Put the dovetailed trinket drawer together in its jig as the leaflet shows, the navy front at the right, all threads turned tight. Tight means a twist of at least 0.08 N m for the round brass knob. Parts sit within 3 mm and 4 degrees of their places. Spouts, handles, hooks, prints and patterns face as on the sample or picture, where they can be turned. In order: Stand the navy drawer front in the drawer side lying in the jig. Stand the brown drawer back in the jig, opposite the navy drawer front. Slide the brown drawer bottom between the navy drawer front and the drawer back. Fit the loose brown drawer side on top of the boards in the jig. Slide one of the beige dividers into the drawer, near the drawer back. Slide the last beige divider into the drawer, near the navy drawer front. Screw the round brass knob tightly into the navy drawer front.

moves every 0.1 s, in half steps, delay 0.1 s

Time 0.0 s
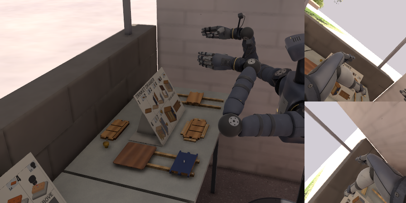C526 R570618713403513482481498598096t515488623i521606624m504606625r487607622l472604602e650679732 L563623628471516594595519526096t515512623i521394624m504394625r487393622l472396602e568662530

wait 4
R500498500
R500492500e500494500 L500492500e500494500
R501482498e500482500 L500482500e500482500
R501472498e500472500 L501470498e500470500
R501462498e500462500 L501462498e500462500
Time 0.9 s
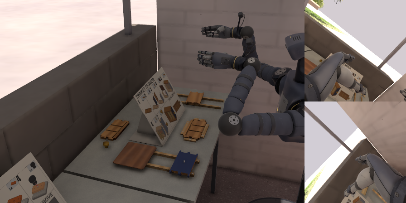C526 R570616713403513482481498598096t515488623i521606624m504606625r487607622l472604602e650677732 L563621628471516594595519526096t515512623i521394624m504394625r487393622l472396602e568660530

R500452500e496454499 L501452498e500454500
R500446500e493450500 L500448500e500452503
R500454500e496456499 L500454500e500456503
R500460500e500460500 L500460500e500460500
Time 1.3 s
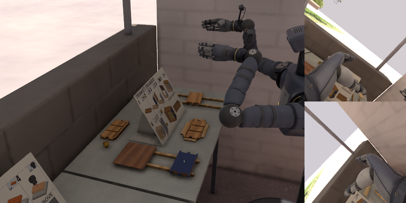C526 R570605713403513482481498598096t515488623i521606624m504606625r487607622l472604602e649668732 L563610628471516594595519526096t515512623i521394624m504394625r487393622l472396602e568650530

R500460500e502460501 L500460500e500460500
R500462500e500462500 L500462500e500464500
R500466500e500466500 L501464498e500466500
R501468498e500468500 L500468500e500468500
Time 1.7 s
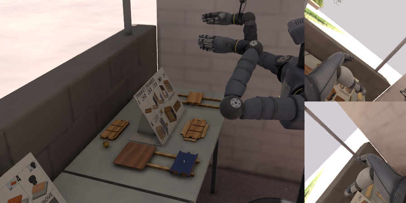C526 R570597713403513482481498598096t515488623i521606624m504606625r487607622l472604602e649659732 L563601628471516594595519526096t515512623i521394624m504394625r487393622l472396602e568642530

R501468498e500468500 L500468500e500468500
R500470500e503470500 L500470500e500470500
R500462500e500464500 L501464498e500464500
R500460500e498460499 L501460498e500460500
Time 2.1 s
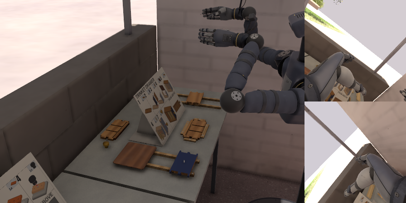C526 R570590713403513482481498598096t515488623i521606624m504606625r487607622l472604602e649652732 L563594628471516594595519526096t515512623i521394624m504394625r487393622l472396602e568634530

R501460498e500460500 L500460500e500460500
R501462498e502460501 L500462500e500460500
R500466500e502466501 L500466500e500466500
R500468500e500468500 L500468500e500468500
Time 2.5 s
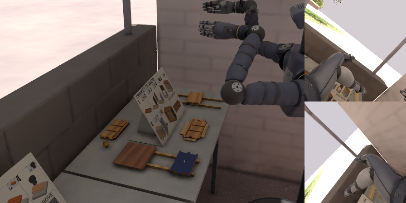C526 R571580713403513482481498598096t515488623i521606624m504606625r487607622l472604602e649641732 L563584628471516594595519526096t515512623i521394624m504394625r487393622l472396602e568624530

R500466500e500468500 L500468500e500468500
R500470500e503470500 L501470498e500470497
R500480500e510478500 L501480498e501476496
hold
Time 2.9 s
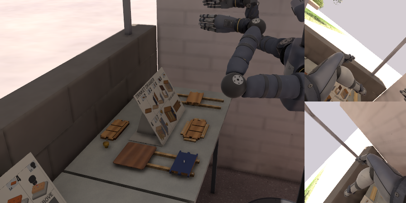C526 R570574713403513482481498598096t515488623i521606624m504606625r487607622l472604602e649636732 L563578628471516594595519526096t515512623i521394624m504394625r487393622l472396602e568618530

hold
R498500499
hold
hold
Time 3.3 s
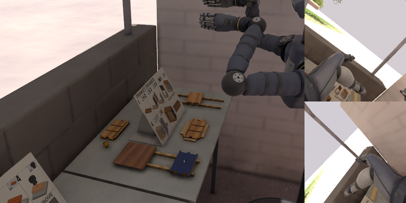C526 R570573713403513482481498598096t515488623i521606624m504606625r487607622l472604602e650634732 L563578628471516594595519526096t515512623i521394624m504394625r487393622l472396602e568617530

R494534478509488494500 L492514461503496490500
R485572456517478488500 L482530424506490482500
R481584448519476484500 L477536410507490478500e514534428
R481582446519474484500 L474536411507490478500
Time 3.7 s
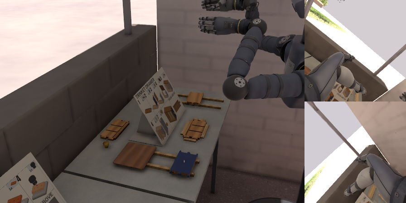C526 R569581709405519475473493596096t515488623i521606624m504606625r487607622l472604602e654639732 L561581620469516593595512530096t515512623i521394624m504394625r487393622l472396602e569621524

R480582447519474484500 L476536412507490478500
R482582451519474484500 L478536416505488476500e529532427
R482582451521474486500 L479536417505488476500e536528425
R482582451521474486500 L479536414507490478500e546530422
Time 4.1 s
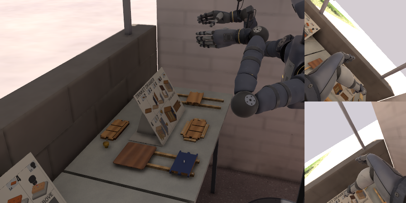C526 R565600696415535461453483587096t515488623i521606624m504606625r487607622l472604602e656650729 L555589600464518592592494537096t515512623i521394624m504394625r487393622l472396602e574629507

R481584448519474484500 L477536413506490479500
R480582447518476486500 L476536412506490479500
R478582449519476484500 L476536415505490476500
R480582450519474484500 L478536416505488476500
